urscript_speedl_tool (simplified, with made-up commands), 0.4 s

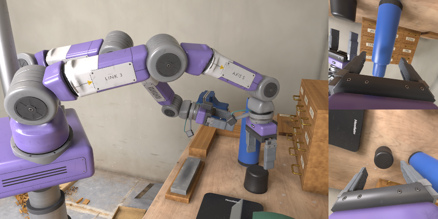R 292 415 729, 8 100 2, -19 0 98, 94. L 240 367 903, 95 20 -22, 23 0 97, 94. Camera 530, 0 33 94, 100 1 0

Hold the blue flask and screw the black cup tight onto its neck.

right: speedl(in_tool([0.002, 0.000, 0.023, 0.00, 0.00, 0.00]), a=5)
right: rq_move(0)
left: speedl(in_tool([0.000, 0.000, 0.000, 0.00, 0.00, 0.00]), a=5)
left: rq_move(0)
